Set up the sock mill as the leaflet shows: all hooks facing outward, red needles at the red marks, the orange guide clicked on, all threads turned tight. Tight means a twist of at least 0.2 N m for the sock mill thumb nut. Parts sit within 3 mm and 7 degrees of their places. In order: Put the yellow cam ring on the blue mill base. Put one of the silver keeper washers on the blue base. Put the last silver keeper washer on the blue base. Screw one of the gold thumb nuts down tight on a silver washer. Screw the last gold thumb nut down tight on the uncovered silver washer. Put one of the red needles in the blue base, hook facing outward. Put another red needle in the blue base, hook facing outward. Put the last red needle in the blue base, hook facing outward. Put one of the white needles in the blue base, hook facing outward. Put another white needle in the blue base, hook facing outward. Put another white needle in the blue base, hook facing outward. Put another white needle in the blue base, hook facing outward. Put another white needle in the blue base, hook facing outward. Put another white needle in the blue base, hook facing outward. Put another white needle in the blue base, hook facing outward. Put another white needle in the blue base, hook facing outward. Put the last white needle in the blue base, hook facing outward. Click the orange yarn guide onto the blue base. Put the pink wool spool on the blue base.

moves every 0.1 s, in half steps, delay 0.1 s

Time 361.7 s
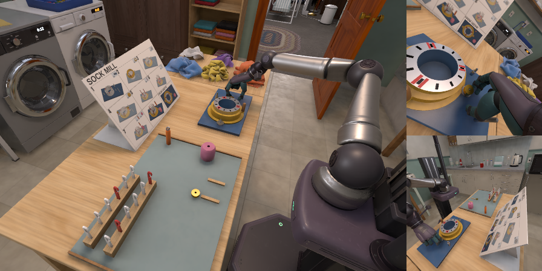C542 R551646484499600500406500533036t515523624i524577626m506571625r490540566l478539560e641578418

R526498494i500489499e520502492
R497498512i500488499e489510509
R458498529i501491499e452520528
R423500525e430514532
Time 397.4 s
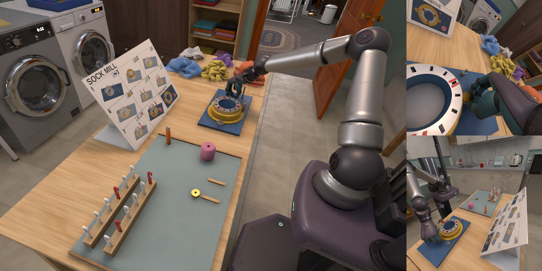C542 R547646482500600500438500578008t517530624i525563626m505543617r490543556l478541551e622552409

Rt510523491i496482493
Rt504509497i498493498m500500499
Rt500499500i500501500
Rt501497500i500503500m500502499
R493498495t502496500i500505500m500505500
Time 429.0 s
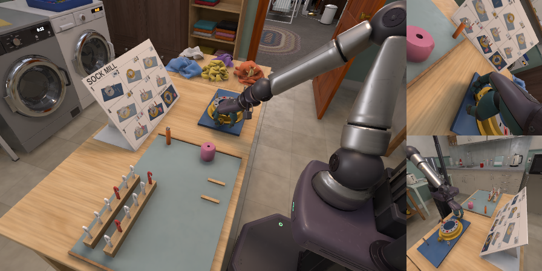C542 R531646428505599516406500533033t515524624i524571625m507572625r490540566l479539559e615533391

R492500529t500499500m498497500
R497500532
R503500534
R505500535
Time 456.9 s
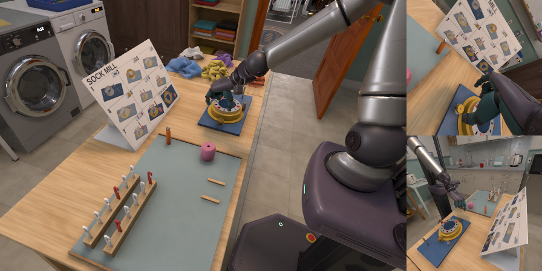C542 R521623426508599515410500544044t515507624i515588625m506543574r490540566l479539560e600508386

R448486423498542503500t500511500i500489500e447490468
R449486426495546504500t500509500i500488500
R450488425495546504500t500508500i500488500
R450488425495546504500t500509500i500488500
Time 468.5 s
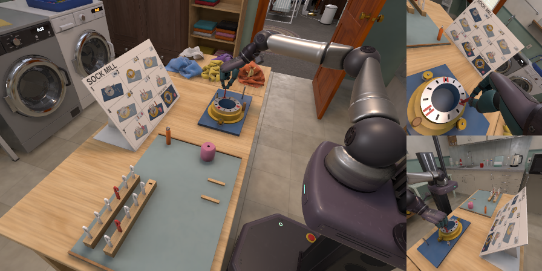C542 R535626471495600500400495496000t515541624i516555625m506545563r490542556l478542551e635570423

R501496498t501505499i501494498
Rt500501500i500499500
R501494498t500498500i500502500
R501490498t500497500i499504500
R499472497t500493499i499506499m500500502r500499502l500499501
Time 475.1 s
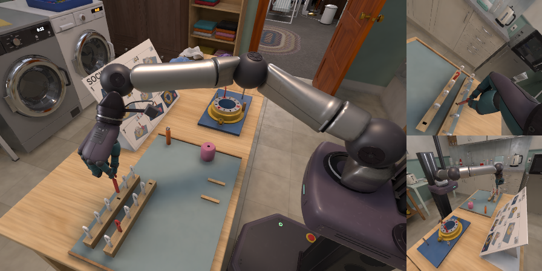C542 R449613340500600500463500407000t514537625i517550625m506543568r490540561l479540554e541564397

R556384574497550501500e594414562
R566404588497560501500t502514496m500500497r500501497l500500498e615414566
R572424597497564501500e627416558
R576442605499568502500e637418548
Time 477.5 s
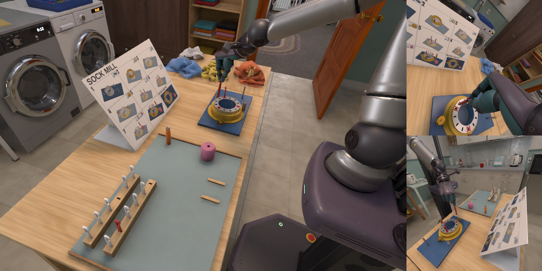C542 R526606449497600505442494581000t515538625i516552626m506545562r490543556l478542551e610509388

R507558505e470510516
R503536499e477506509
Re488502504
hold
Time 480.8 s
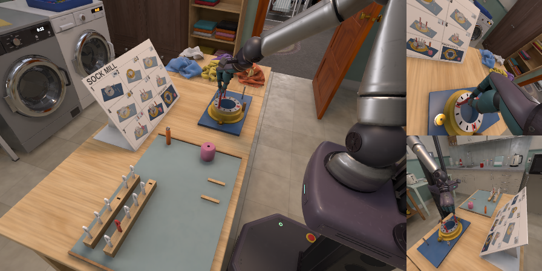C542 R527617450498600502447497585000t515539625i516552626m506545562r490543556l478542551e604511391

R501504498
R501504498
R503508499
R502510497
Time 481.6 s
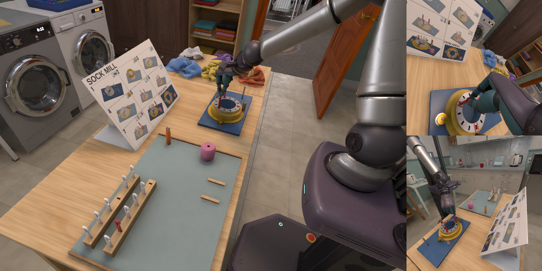C542 R527621450499600502446497584000t515539625i516552626m506545562r490543556l478542551e602512393

R503512499e497506508
R503512499
R501512498
R501514498
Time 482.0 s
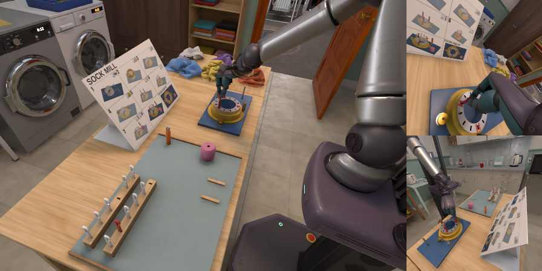C542 R527623450498600502446497584000t515539625i516552626m506545562r490543556l478542551e602513394

R501512498
R501512498
hold
hold
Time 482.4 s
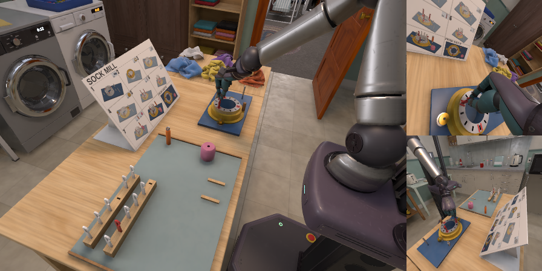C542 R527625450498600502446497584000t515539625i516552626m506545562r490543556l478542551e600514395

R501498498
hold
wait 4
R503498499t502509497i501494498
Rt500503499i500498499
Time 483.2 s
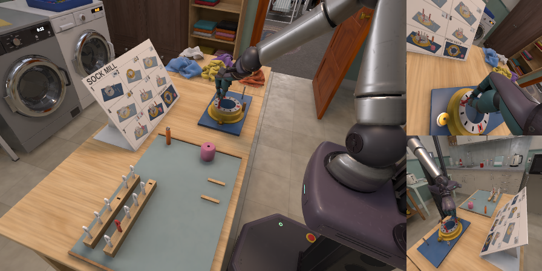C542 R527625450498600502446497584000t515539625i516552626m506545562r490543556l478542551e600514394

R503496499t500499500i500501500
R501492498t500497500i499504501
R501474498t501496500i499508501m500500501
R501452496t501494499i499513500m500499505r500499502l500499504
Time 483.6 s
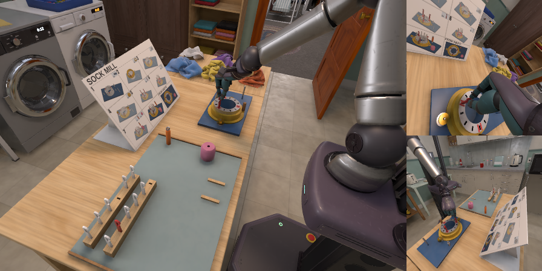C542 R527624450498600502446497584000t515535625i516554626m506545562r490543556l478542551e601513394

R496436485500498500500t501496499i499510499m500499506r500498506l500499503
R487432467500494500500t500499500i500505499m500500506r500499505l501498506
R467440434500488500500t500501500i500500499m500501504r500497504l501499504
R450452400500478500500m500501503r500498503l500500503e507476461
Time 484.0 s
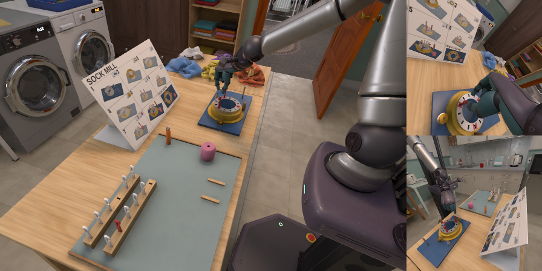C542 R524613445498600502444497582007t515532625i516562626m506545569r490541561l479539557e605509388

R438466378500464500500m500500502r500499503l500500502e508484471
R437476369500450500500m500500502r500500502e512494489
R437484369498438499500r500500502
R437490369498432499500m500500502r500500502l501500501
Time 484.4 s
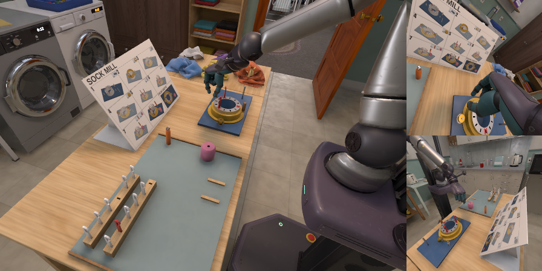C542 R513608424498600502424497565006t515532625i516561625m507545572r490539564l478539559e606507384

R437494372498430499500e513534555
R437498372499428502500m500499501r500501501e505546571
R437498372499428502500m500499501e494560583
R437500372499428502500
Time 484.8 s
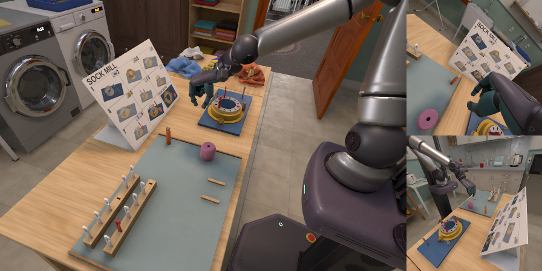C542 R503608405499600501405498533006t515532625i516561625m507544573r490540566l479540559e607511391

R437502372498428499500m500499501
R437504372498428499500
R437508372498428499500e422592572
R437510372500430500500e407596562
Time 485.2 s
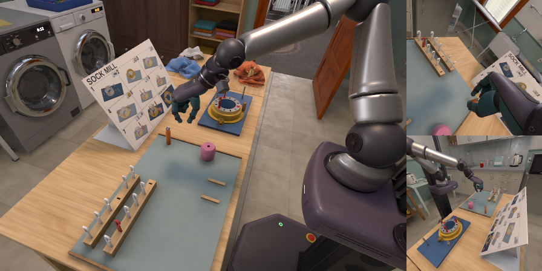C542 R491608383499600500401499490005t515532625i516561625m507543574r490540566l479540559e601523405

R437510372500430500500
R437512372500430500500
R439514373500428500500
R439516373500428500500e368598492
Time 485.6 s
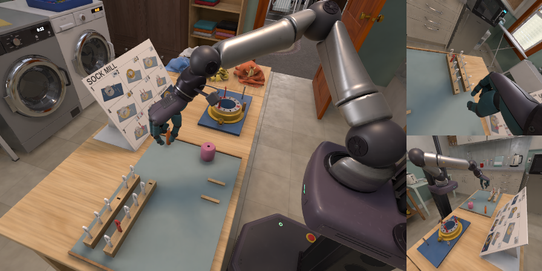C542 R479611361500600500414500450005t515532625i516561625m507543574r490540566l479540559e583539414

R439520373500428500500e364594472
R439522373500430500500e361590451
R437528372500436500500e363582431
R437534369500442500500e371572412
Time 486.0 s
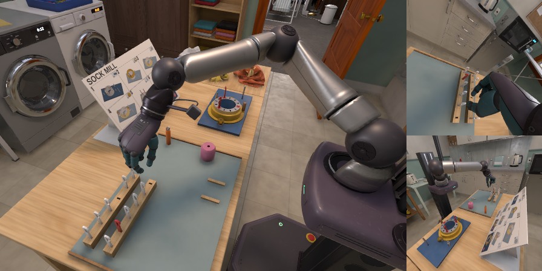C542 R466615337500600500447500415005t515532625i516561625m507543574r490540566l479540559e554559408

R439544373500456500500e387566406
R447552386500470500500
R462558421499484502500
R478560454499492502500
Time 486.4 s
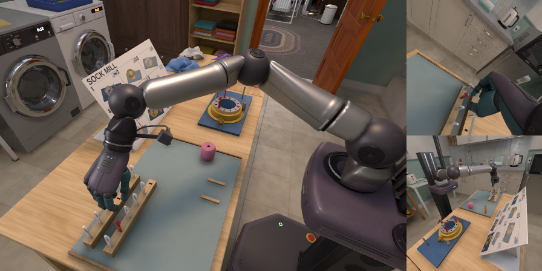C542 R456624317501600500466501406005t515532625i516561625m507543574r490540566l479540559e536569392

R492554483
R499546494
R503530499
hold
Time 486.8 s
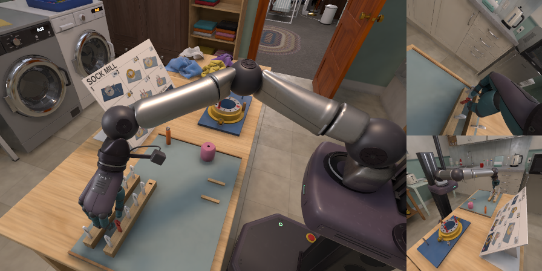C542 R455632314501600500467500405005t515532625i516561625m507543574r490540566l479540559e534573390

hold
hold
R502498501
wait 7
R503498502
hold
hold
hold
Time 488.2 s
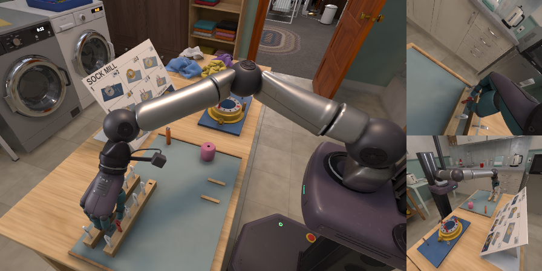C542 R455633314500600500467500406005t515532625i516561625m507543574r490540566l479540559e534573391

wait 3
R503496502t500505500i500496500
R502494504
Rt499505500i500496500
Rt500505500i501496500
Rt500505500i501496500
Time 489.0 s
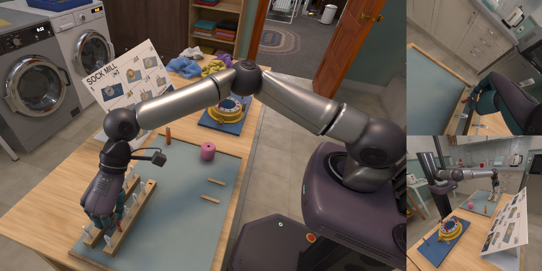C542 R455632315500600500467500406000t515537625i516557625m507543574r490540566l479540559e534573391

Rt500505500i500496500
Rt500503499i500497499
R503496499t501507497i501493497m500500498r500500498l500500499
R503478499t501510496i502490496m500500497r500500497l500500497
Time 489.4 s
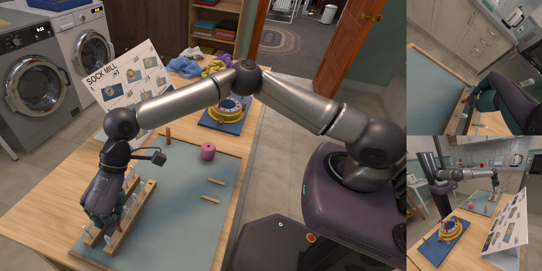C542 R455632315500600500467500406000t515539625i516555626m507543574r490540566l479540559e534573391

R503452499m500500497e503484499
R505418503m500500497r500500497
R508392510m500500497r500500497l501500498
R520368528m500500497l501501498
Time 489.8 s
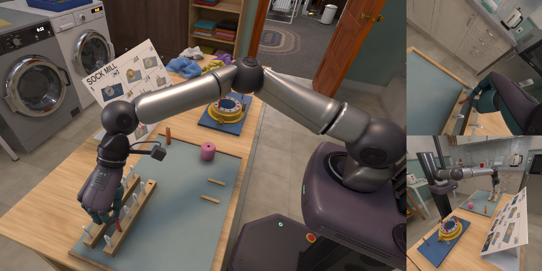C542 R455623315500600500467500406000t515540624i517554625m507543570r490540562l479540557e535568391

R533354547m500500497r500500497l501501498e538434526
R549354570500502500500m500500497r500500497l500500498e556436543
R560364589e569442555
R570380606500502500500m500500497r500501498l500500498e582450564
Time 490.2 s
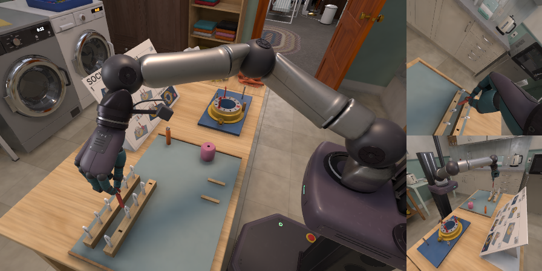C542 R461599323500600500467500406000t515540624i517554625m507544567r491540559l479540554e544556397

R578392616497502501500e592458568
R584408625e601468569
R589418631498502499500t502510497m500501498r499501499l500501499e603476566
R591430637498502499500e606484561
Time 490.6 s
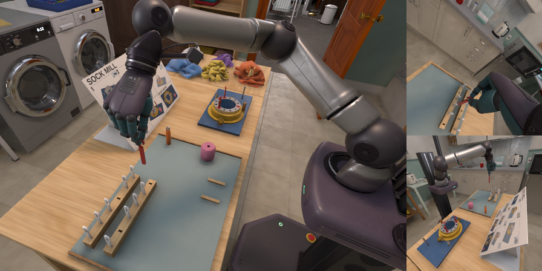C542 R474581343499600499465498406000t515540624i517554625m507544564r491541558l479540552e561549409

R593440641498504499500e609494557
R596452643m500501499r500501499l500501499e608502552
R598460644498504499500e607508546
R597468646e602512538
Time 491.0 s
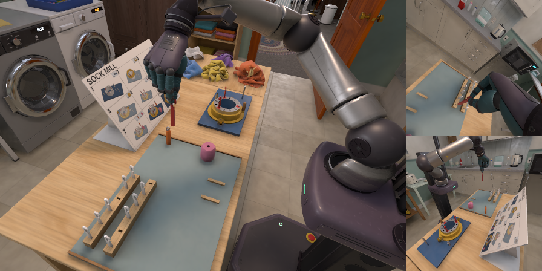C542 R490571367498600498463498407000t515540624i517555625m507545563r490542557l478542551e581549418

R597474646498502499500e599516532
R597484649498502499500e593520527
R598492647498502499500e589524522
R599502650498504499500e584526519
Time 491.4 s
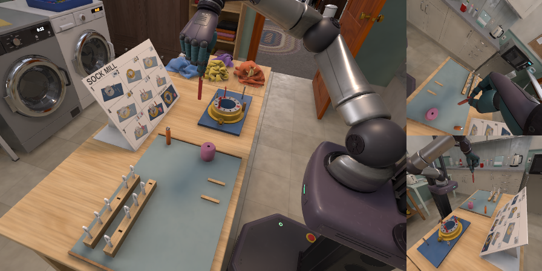C542 R507567392498600497462496408000t515540624i517555625m507545562r490542556l478542551e598552423

R597512649e575528515
R597524649498502499500e572522508
R595534645500502500500e568506500
R594548642500502500500e566492492
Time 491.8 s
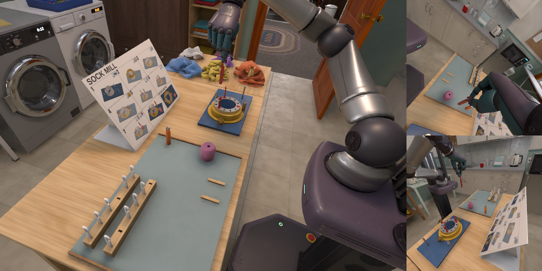C542 R524569418498600496460495408000t515540624i517555625m507545562r490542556l478542551e611556425

R591560637500504500500e556484490
R586578629e544502496
R580596617500502500500e533512501
R567620597500502500500e529536508
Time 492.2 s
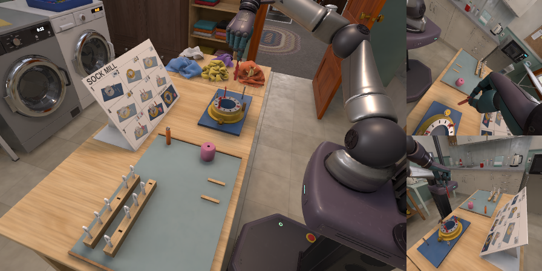C542 R538578439497600495459494409000t515540624i517555625m507545562r490542556l478542551e618554424

R552636577500502500500e525550510
R533636547e517558514
R519622525e514554512
R509598508e512544508
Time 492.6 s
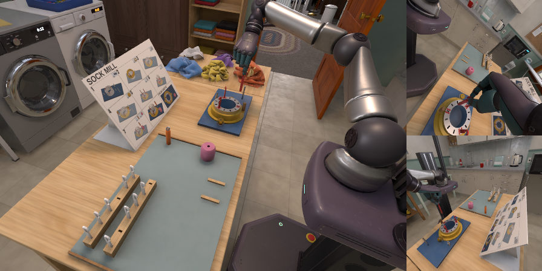C542 R548603454497600494458493410000t515540624i517555625m507545562r490542556l478542551e623565426

R503572499e508536506
R502542497e504522505
hold
R501504498
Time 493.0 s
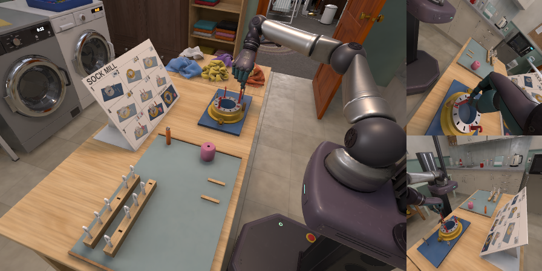C542 R549615455497600494458494410000t515540624i517555625m507545562r490542556l478542551e625569426

hold
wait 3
R501498496
R499498494
hold
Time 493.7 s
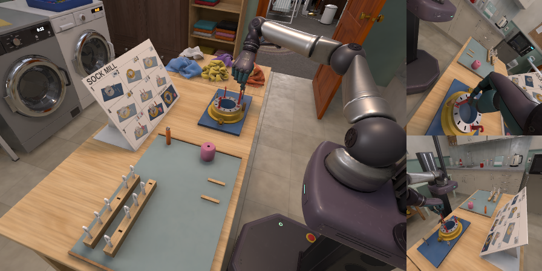C542 R549615455497600495458494410000t515540624i517555625m507545562r490542556l478542551e625569426

R501498496
hold
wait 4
R501504496501504498500
R501510496501506498500
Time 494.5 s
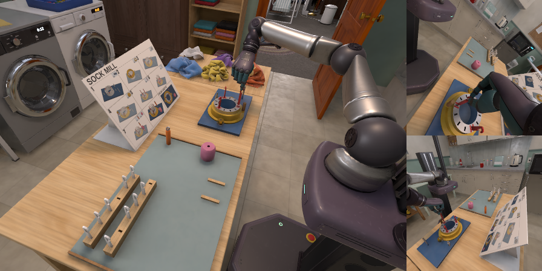C542 R549616454498600495457494410000t515540624i517555625m507545562r490542556l478542551e625569426

R499510497501506498500
R499506497
hold
hold
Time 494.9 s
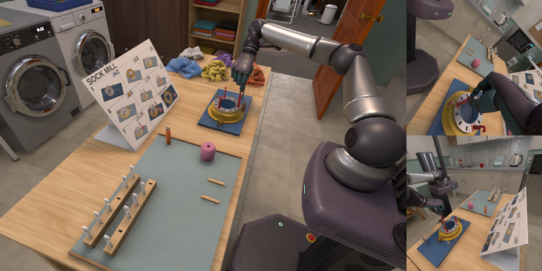C542 R549617454498600495455495411000t515540624i517555625m507545562r490542556l478542551e625570426

hold
R501498498
R501500498
R501502498502498501500
R501504498
R502504497
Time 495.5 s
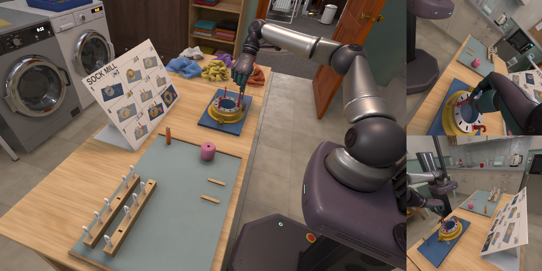C542 R549618454498600496455495411000t515540624i517555625m507545562r490542556l478542551e626570426

R502506497
R502510497
R499512497
R499512497
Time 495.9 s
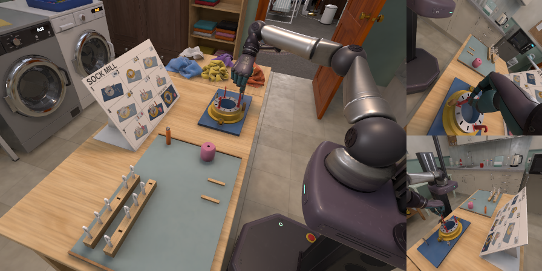C542 R549620454498600496456495411000t515540624i517555625m507545562r490542556l478542551e626571426

R499512497
R499514497
R502514497
R502512497
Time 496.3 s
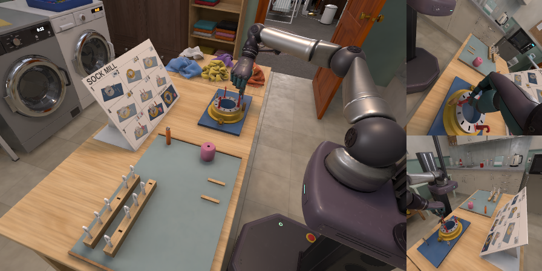C542 R549622454498600496456495411000t515540624i517555625m507545562r490542556l478542551e626572426

R502512497
R501512498t503509497r500501499
R499512497
R499510497
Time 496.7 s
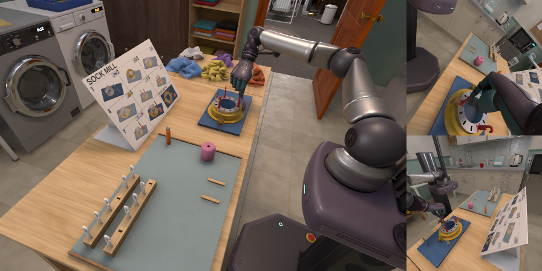C542 R549625454498600496456495411000t516540624i517555625m507545562r490543556l478542551e626573427

hold
hold
R501500498
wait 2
Rt501506498i501494498
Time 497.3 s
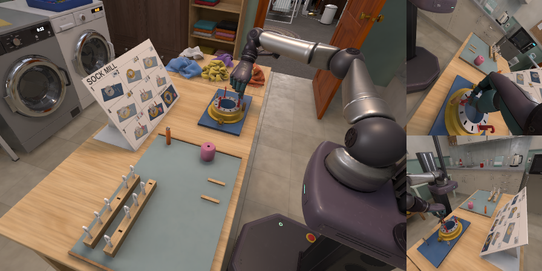C542 R549626454498600496456495411000t516540624i517555625m507545562r490543556l478542551e626573427

R501496498t500501500i500499500
Rt500498500i500502500
R501492496t500496500i499504500
R501474496t500493500i499506500m500500502r500499501l500499501
R499452494t500494500m500497504r500499502l500500503
R493436485i500502500m500497506r500499505l500499504e497476498
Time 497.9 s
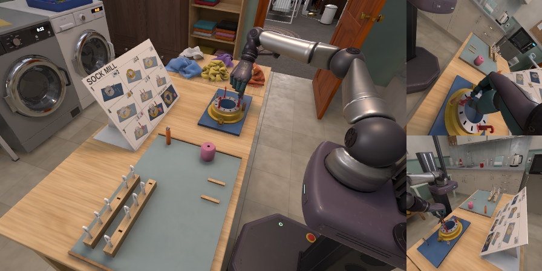C542 R549623454498600496456495411003t516535625i516560626m507545563r490542556l478542551e626571426

R481434468m500499504r500499504l501498506
R459440436m500500503r500499507
R437450404501498498500i499500500m500500502l500499502
R421464378m500500502r500499505l500500502e482472498
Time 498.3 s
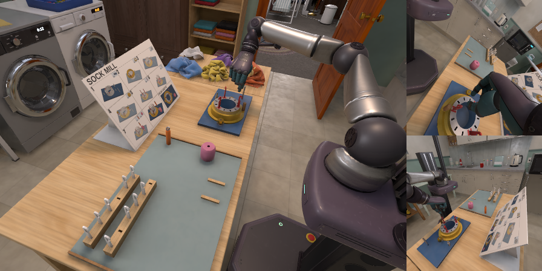C542 R545614450498600496455495411005t516532625i516561626m507543568r490541561l479540557e626567426

R413474365500496500500t499500500m500500502r500500502e473480501
R411482361500496500500m499500502e466480501
R408488357500496500500m499500502e450478502
R408494357502496501500m500500502l500499501e440482503
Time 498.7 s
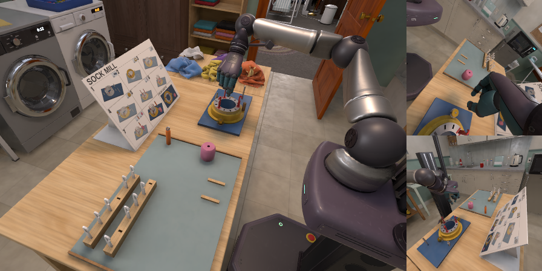C542 R531609429499600497457496410005t515532625i515561626m507543571r490540566l478540559e621562426

R408498357502496501500m500500502e431484501
R408500357502496501500m500500502e421484499
R408502357502496501500m500501502e409484496
R407504359502496501500l501500500e399488492
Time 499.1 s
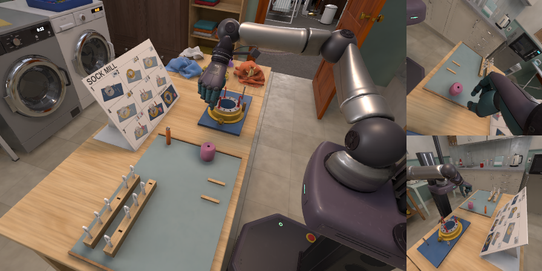C542 R514608404500600498460498408005t515532625i515561626m506543573r490540566l478539560e610559426

R409508360501496503500
R409510360499496502500
R409512360500496500500
R409514360502496501500e375494460
